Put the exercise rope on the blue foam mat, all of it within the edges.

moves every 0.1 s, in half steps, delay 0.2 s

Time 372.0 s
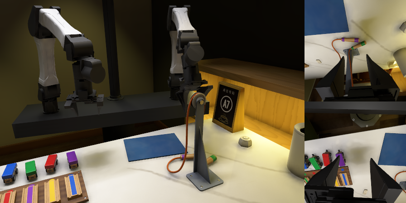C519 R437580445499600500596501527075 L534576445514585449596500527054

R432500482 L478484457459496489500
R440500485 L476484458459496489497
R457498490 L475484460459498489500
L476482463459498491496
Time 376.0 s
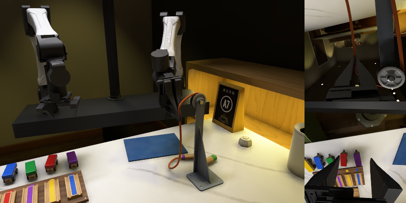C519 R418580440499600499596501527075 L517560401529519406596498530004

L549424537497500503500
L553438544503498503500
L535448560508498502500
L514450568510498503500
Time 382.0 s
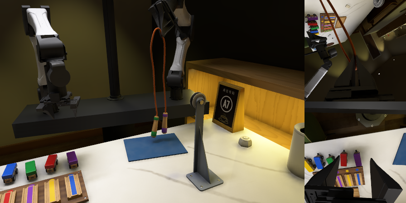C519 R417580440499600500596501527075 L506506463468537413583466455004

hold
hold
hold
hold
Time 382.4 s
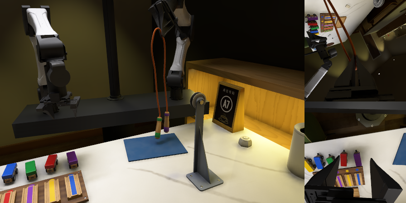C519 R417580440499600500596501527075 L506506463468537413583466455004

L498532499508502496500
L496562499516502495500
L490570499520500496500
L479556501518500502500
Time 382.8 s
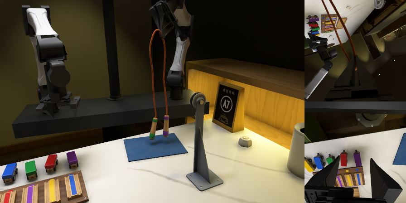C519 R417580440499600500596501527075 L506509463468540414582466454004

L444540499514504509500
L408532498515512513500
L391524492513518517500
L397518481515518518500
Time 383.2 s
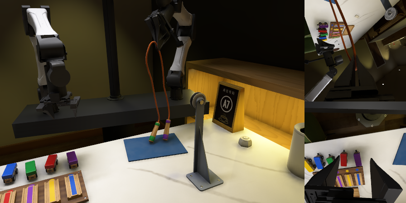C519 R417580440499600500596501527075 L499519463465549420582474449004

L419514453516520516500
L443512423516520516500
L475512402514518515500
L505516394511516510500
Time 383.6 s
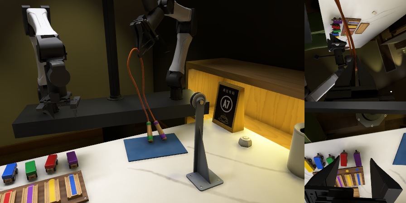C519 R417580440499600500596501527075 L483524458451554431576488436004

L531512409507512504500
L544506430504508501500
L551502447502506501500
L554504450504506501500
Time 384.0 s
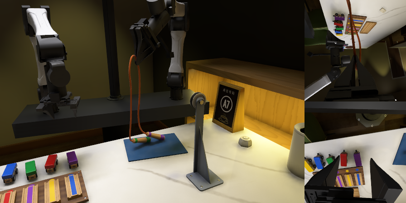C519 R417580440499600500596501527075 L484529441442556441570498429004

L565514448505506497500
L571524449508506496500
L544540468511506493500
L503554490514504490500
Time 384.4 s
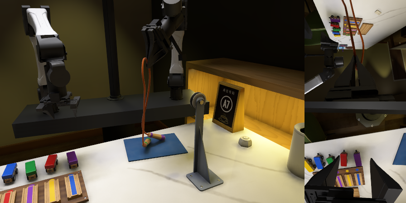C519 R417580440499600500596501527075 L495531432440558445568499426004

L462570507519502487500
L436586517524500485500
L421592529528498486500
L416586538527496488500
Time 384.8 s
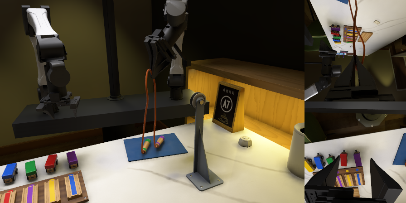C519 R417580440499600500596501527075 L495541430444567452566502425004

L414574550524494491500
L410568557521492494500
L418566564522490497500
L430568568521488499500
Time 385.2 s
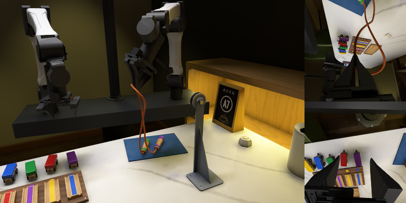C519 R417580440499600500596501527075 L479555438449577462568509428004

L451572573523486499500
L469576576527486500500
L481576578529486501500
L487576573528484503500
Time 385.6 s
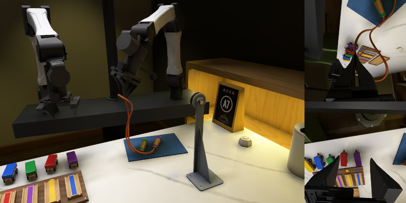C519 R417580440499600500596501527075 L466566450452582470573519435004

L498576558526484504500
L511576544526486504500
L538576539523488505500
L567580540522488505500
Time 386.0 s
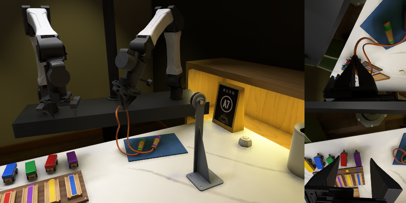C519 R417580440499600500596501527075 L465580462453586479579531447004

L592582540520486504500
L600572536514486502500
L599558526508484502500
L595550518506482502500
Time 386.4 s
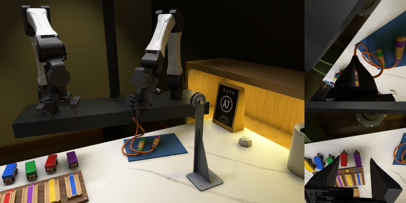C519 R417580440499600500596501527075 L478595469452587487582539459004

L598548510504482499500
L601546507504482495500
L598546496504482487500
L593546484504480480500
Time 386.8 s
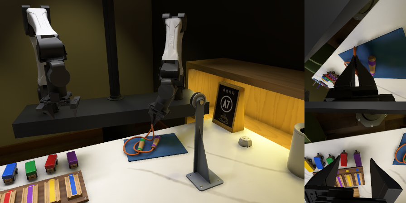C519 R417580440499600500596501527075 L497605471455588484587539471004

L576540468504482476500
L555530448502484475500
L539518431497488476500
L529512430497490478500
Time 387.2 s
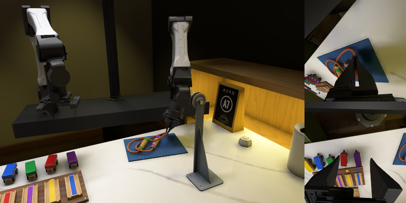C519 R417580440499600500596501527075 L512613468468593482594529482004

L520508452499494485500
L509506478
hold
hold
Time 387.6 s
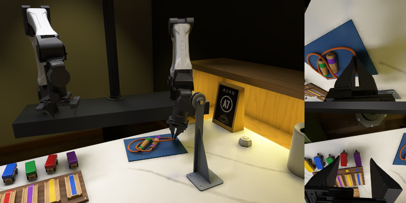C519 R417580440499600500596501527075 L517614458479596479597518486004

L501502498501498498514
hold
hold
hold
L501500498
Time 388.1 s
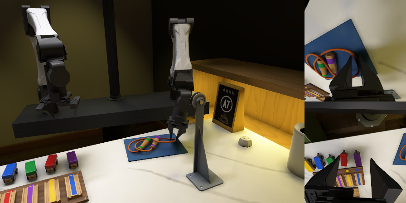C519 R417580440499600500596501527075 L517615458480596479597518486018

L504488501
L508470507
L510442509
L510420509496500499506
L505406510496500499500
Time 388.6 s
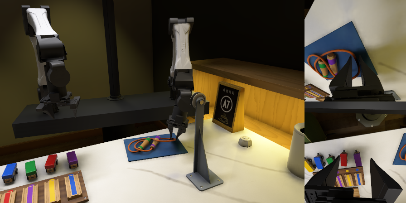C519 R417580440499600500596501527075 L518613459480596481598518487018

L498400514496500499505
L489402520
L486410525
L482428524
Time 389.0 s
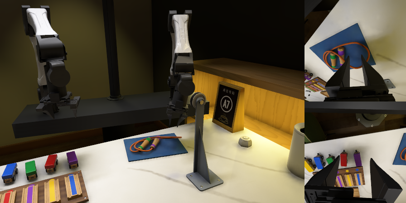C519 R417580440499600500596501527075 L518598463480596481598518487029

L484444518
L489464509
L496480501498500499503
hold
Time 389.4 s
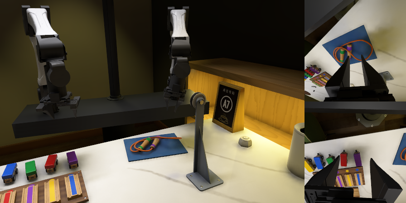C519 R417580440499600500596501527075 L515585468480596481597518487029

hold
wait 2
L502494494497494497500
L504496493496486494500
L509504492492478491500
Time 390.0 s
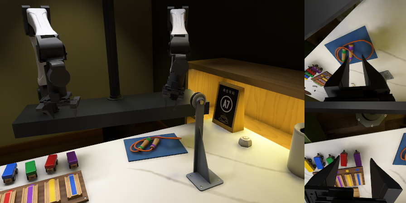C519 R417580440499600500596501527075 L514583469480596481597518487032

L513516494492472491500
L514532496493468489500
L514540494495464488500
L514546490494462487500
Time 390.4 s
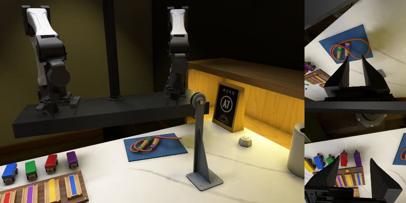C519 R417580440499600500596501527075 L516584467486596476599513498032

L515552486494462487500
L516562488495464488500
L518568489497464489500
L518570489497464489500
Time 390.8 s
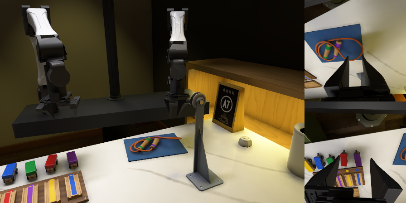C519 R417580440499600500596501527075 L518592465500595470598507521032

L517568487497468491500
L515568486498476493500
L511564487499482496500
L507556492501488498500
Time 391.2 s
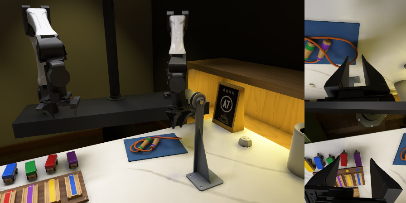C519 R417580440499600500596501527075 L522604462513594469591502542032

L508544496503490499500
L508530501
hold
hold
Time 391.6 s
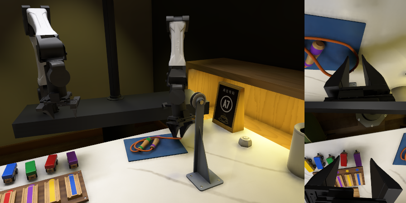C519 R417580440499600500596501527075 L523613459516594469587501549032

L506504500501496498468
hold
hold
hold
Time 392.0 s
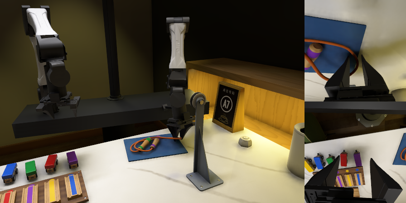C519 R417580440499600500596501527075 L523615459516594470587501550018

hold
hold
L506502494504508499500
L506502487508520501500
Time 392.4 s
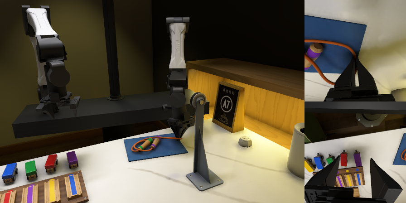C519 R417580440499600500596501527075 L523615459516594470587501550004

L505502478510530501500
L505502472510534503500
L503500465510536503500
L501498458507536504500
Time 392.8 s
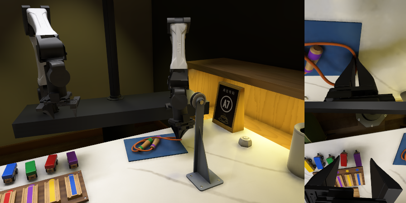C519 R417580440499600500596501527075 L523615459511596475593499537004

L497498457508538502500
L494500467510538501500
L493502477513538500500
L490502480515538500500
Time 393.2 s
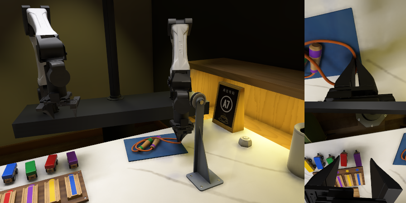C519 R417580440499600500596501527075 L523615453503598479599500514004

L485502482515538500500
L483502482512534502500
L489502490508522501500
hold
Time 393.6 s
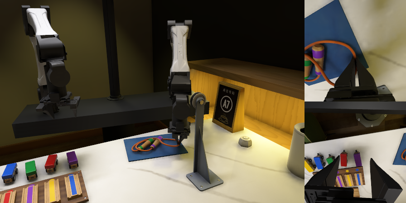C519 R417580440499600500596501527075 L521615449500599487600499491004

hold
L493494502501494503500
L491484508502482501500
L484476516500470500500
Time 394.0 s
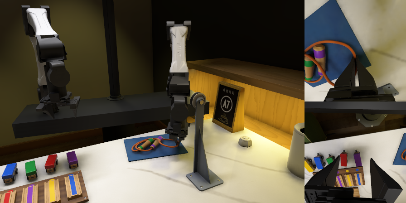C519 R417580440499600500596501527075 L521615448499599489599499485004

L481470521497462501500
L478472529497460501500
L475478538498460499500
L472488548501472498500
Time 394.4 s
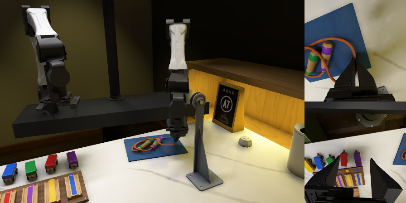C519 R417580440499600500596501527075 L518612452500599490600500505004

L470494553
L475500545498506499500
L482504530498522499500
L490506511496532499500
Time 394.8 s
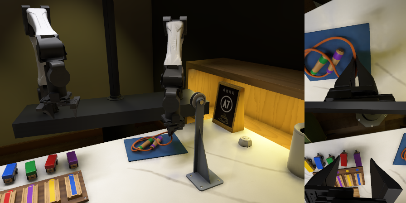C519 R417580440499600500596501527075 L512610460502600491598500520004

L496506499496540499500
L500508494497542501500
L503512490499544502500
L505516485502544501500
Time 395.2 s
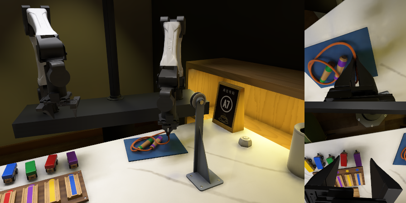C519 R417580440499600500596501527075 L511611462500599489600500500004

L508518475500544500500
L510514463499538502500
L510512461499532502500
L509508471499520502500
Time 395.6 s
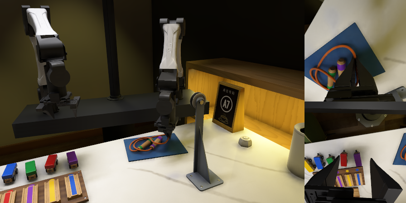C519 R417580440499600500596501527075 L513614460498600490596499473004

hold
hold
L499502496
hold
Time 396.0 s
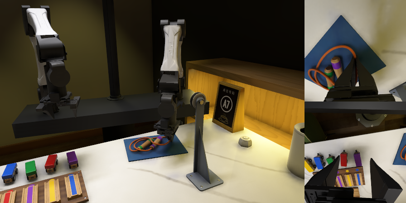C519 R417580440499600500596501527075 L514615456497599490592499462004

L499502496501500503514
hold
hold
hold
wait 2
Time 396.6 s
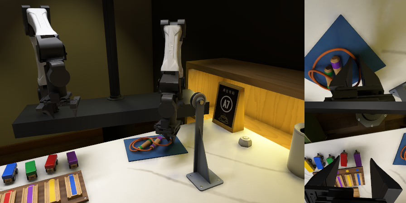C519 R417580440499600500596501527075 L515615455496599490593500462018

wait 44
L498500499
L500488500
L501470503
L499442502
L496414501497502501506
L492398504
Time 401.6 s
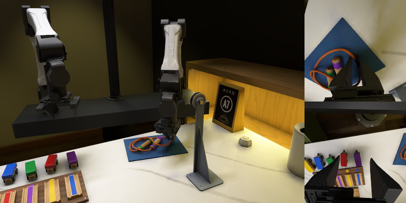C519 R417580440499600500596501527075 L515612457497600492593500462018

L489396513495500503507
L486402525
L484412529
L485428527
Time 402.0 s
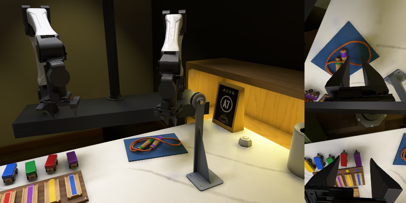C519 R417580440499600500596501527075 L514595460496600492593500462029

L487446521
L490466511
L493480502496500501503
hold
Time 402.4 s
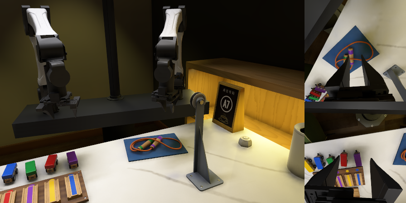C519 R417580440499600500596501527075 L512585465496600492592500462029

hold
hold
hold
hold
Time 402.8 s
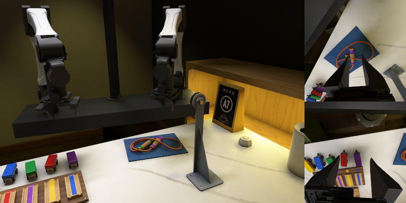C519 R417580440499600500596501527075 L512584466496600492592500462032

hold
hold
hold
hold
